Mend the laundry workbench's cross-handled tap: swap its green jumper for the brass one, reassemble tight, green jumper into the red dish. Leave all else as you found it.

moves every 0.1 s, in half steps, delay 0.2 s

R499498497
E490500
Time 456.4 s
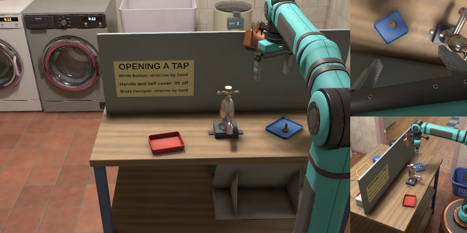C531 R582646551500600500409500458110

E465500
E435500
E414500
E413501
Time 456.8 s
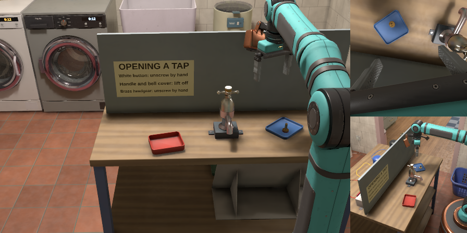C531 R581646551500600500409500458110

E434501
hold
hold
hold
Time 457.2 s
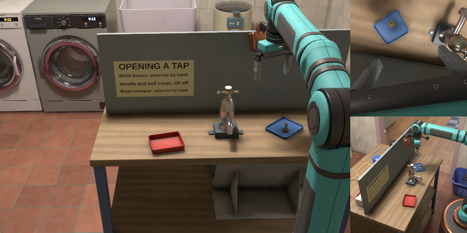C531 R581646551500600500409500458110

hold
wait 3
R499494497500506500500
R499492497500514500500
R497490497500524500500
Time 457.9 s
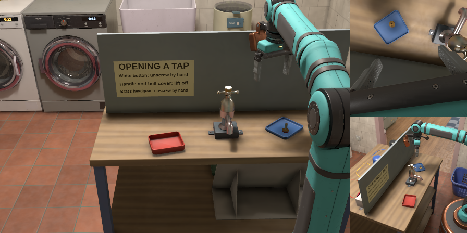C531 R581646551500600500409500458110

R493488497500530500500
R489488496500536500500
R485488495500544500460
R481488495500554500460
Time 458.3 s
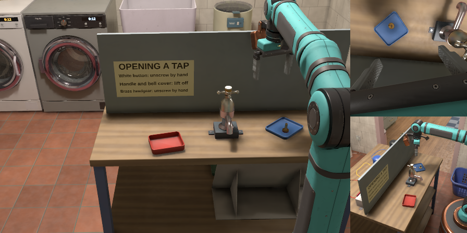C531 R581645551500600500405500469110

R475488493500564500460
R471490493500572500460
R466490493500576500473
R465492493502578500500
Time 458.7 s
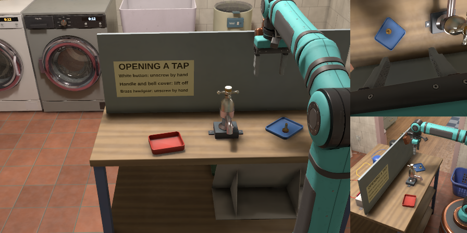C531 R578643551500600500400500498069

R464492493502578500500
R463492491500580500500
R461492492500578500500
R461494494500578500500
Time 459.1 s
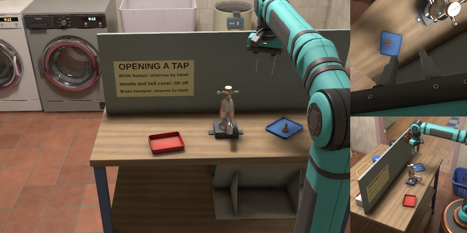C531 R572642550500600500409500542042

R462494494500578500500
R462494493500578500500
R462494493500578500500
R460494492500578500500
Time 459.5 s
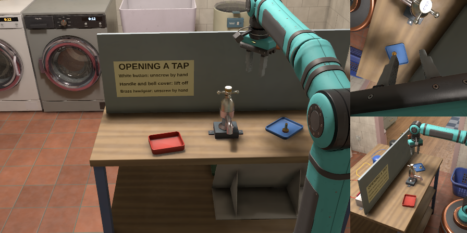C531 R566641549500600500438500578042

R461492493500580500500
R463492492500580500500
R463494492500578500500
R462496493500578502500
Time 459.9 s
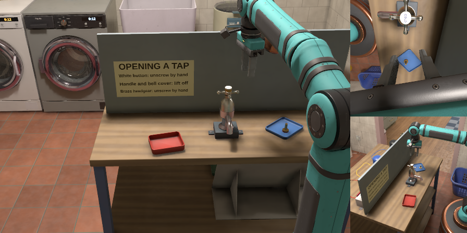C531 R560641549500600500474500596042

R464496493500578502500
R465496493500578500500
R467498492500578500500
R469500493500574500500
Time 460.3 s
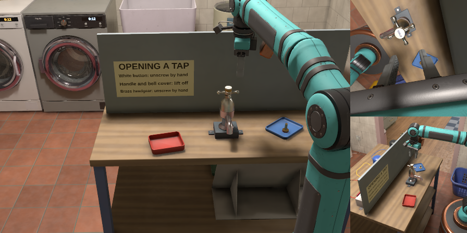C531 R554640548500600500520500598042

R472502494500568500500
R479502495500558500500
R483502496500548500500
R489504497500538500500
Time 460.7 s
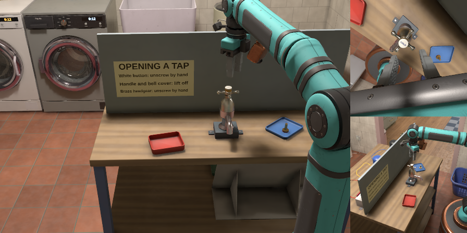C531 R548640547500600500561500580042

R491504498499532502500
R494506498500528503500
R497504498502522501500
R499502497500514500500
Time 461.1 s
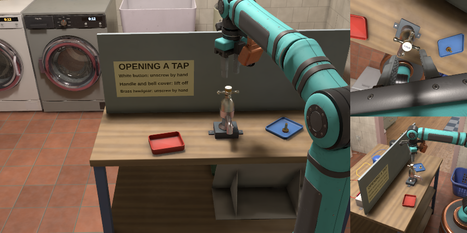C531 R545641547501600500580499560042

hold
R501498498500502500500
hold
hold
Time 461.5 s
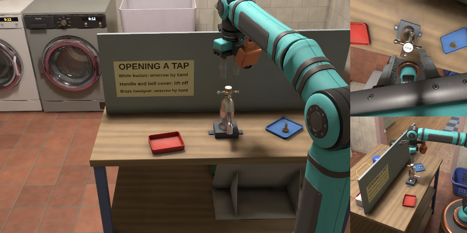C531 R545642546500600500587500549042

hold
hold
R500498496
R500496496
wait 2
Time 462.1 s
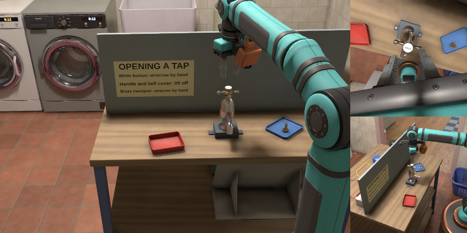C531 R545642547500600500587500549042

hold
R499512497
R499528497
R499548497
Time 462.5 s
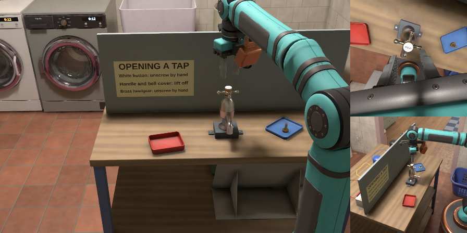C531 R545642546500600500587500549042

R499560497
R498556499
R499542497
R501524498
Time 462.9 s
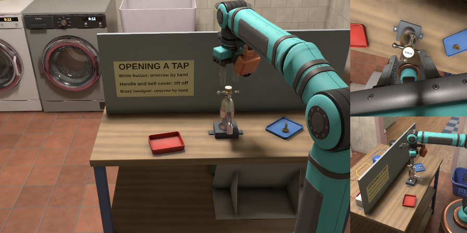C531 R544650546500600500587500549042

hold
hold
hold
R499498497500500500471
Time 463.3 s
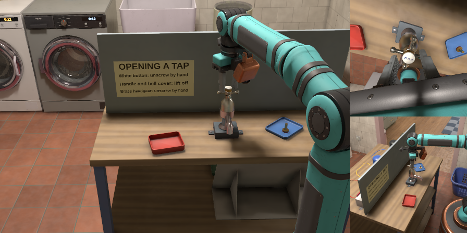C531 R544655546500600500587500549042

hold
hold
hold
R499496497500476500500
R499496497500432500500
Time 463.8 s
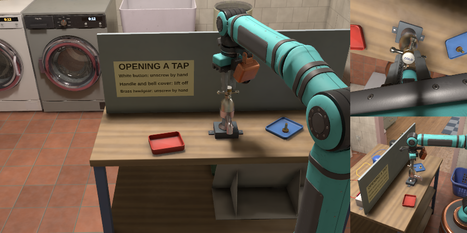C531 R544655546500600500587500549022

R499496497500390500500
R500496497500366500500
R500496497500358500500
R499496498500358500500
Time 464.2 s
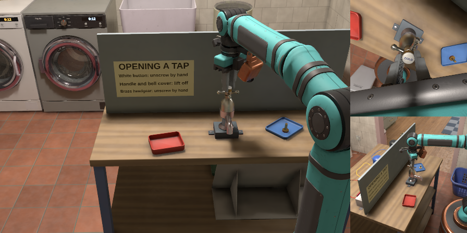C531 R544655546500600500568500573022

R499496496500358500500
R499496496500358500500
R498496496500356500500
R499496496500356500500
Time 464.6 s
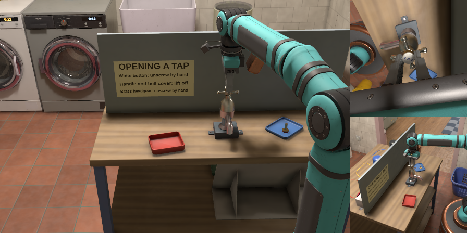C531 R545655546500600500493500600022

R499496497500356500500
R498496496500356500500
R499496496500358500500
R500496496500358500500
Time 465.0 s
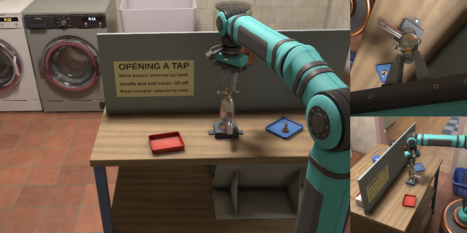C531 R544655547500600500428500569022

R499496496500356500500
R500496496500356500500
R501496496500356500500
R500496496500358500500
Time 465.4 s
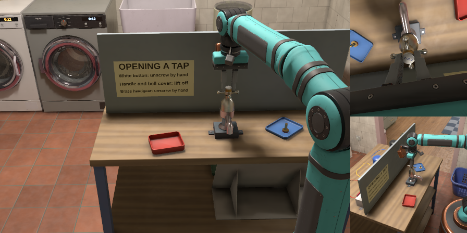C531 R544655547500600500401500483022

R501496496500356500500
R501496496500356500500
R502496496500356500500
R500496496500358500500
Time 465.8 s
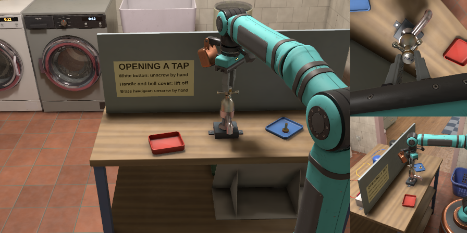C531 R544655547500600500446500416022

R501496496500358500500
R500496496500358500500
R501496496500356500500
R501496498500356500500
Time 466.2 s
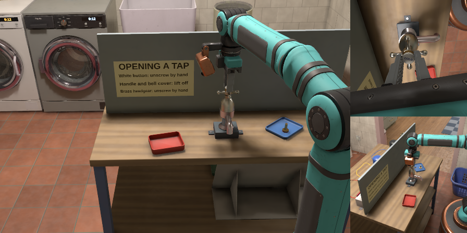C531 R544655546500600500526500403022

R501496498500356500500
R500496497500358500500
R501496497500384500500
R499496498500428500500
